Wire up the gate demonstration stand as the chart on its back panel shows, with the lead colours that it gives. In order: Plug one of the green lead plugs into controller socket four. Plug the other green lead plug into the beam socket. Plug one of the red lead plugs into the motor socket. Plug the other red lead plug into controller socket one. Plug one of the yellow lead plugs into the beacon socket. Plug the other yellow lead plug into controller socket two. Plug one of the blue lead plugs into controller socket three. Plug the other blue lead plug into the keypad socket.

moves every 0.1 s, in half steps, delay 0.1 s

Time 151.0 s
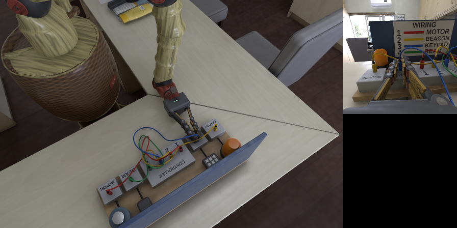C560 R513682331546500411411499454011e487578391

R496496498501500498513
hold
R498496499500500500500
hold
R498498499
hold
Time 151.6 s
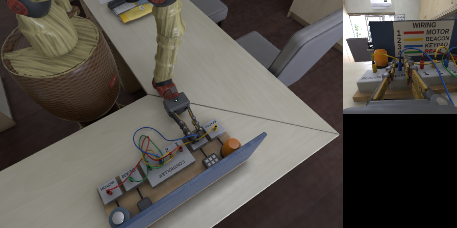C560 R513682331546500411411499454024e487578391

R497498501
R489496515
R479492534
R467476556
R462458568501500498536
R465432561
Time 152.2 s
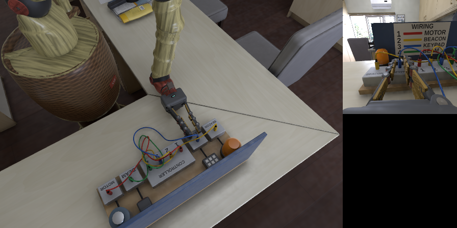C560 R509681338546500411411499454024e488577398

R475408543500500500500
R487398520
R494404504
R499424497
R500444496
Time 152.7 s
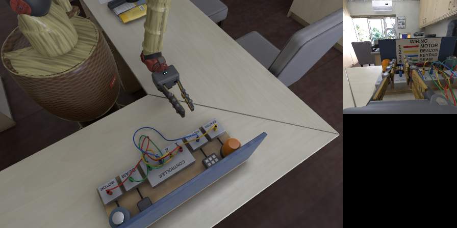C560 R504660348547501412412500453024e482556409

R499468497
hold
hold
hold
hold
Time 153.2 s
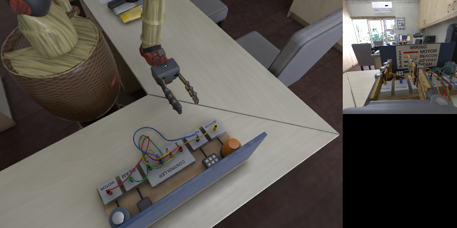C560 R504652348546500411411500454055e479548409

hold
hold
hold
hold
hold
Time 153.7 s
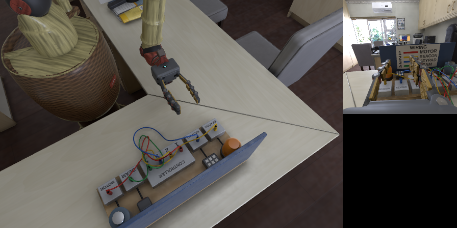C560 R504652348546500411411500454060e479548409

hold
hold
hold
hold
hold
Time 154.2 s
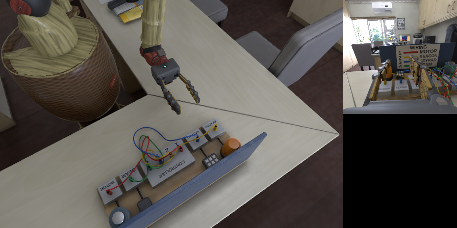C560 R504652348546500411411500454060e479548409

done
